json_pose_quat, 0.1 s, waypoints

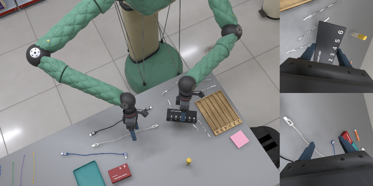R 677 -589 116, 52 -20 -83, 64 -55 53, 81. L 745 -322 125, 30 -29 -91, 68 -61 42, 70. Camera 1145 -765 1692, -37 19 -91, 57 82 -6
{"right": {"position": [0.677, -0.589, 0.116], "rotation": [0.213, 0.856, 0.426, 0.199], "gripper": 0.081}, "left": {"position": [0.745, -0.322, 0.125], "rotation": [0.197, 0.893, 0.397, 0.082], "gripper": 0.070}}

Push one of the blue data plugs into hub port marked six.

{"right": {"position": [0.683, -0.617, 0.100], "rotation": [0.276, 0.691, 0.660, 0.105]}, "left": {"rotation": [0.195, 0.893, 0.398, 0.081], "gripper": 0.060}}
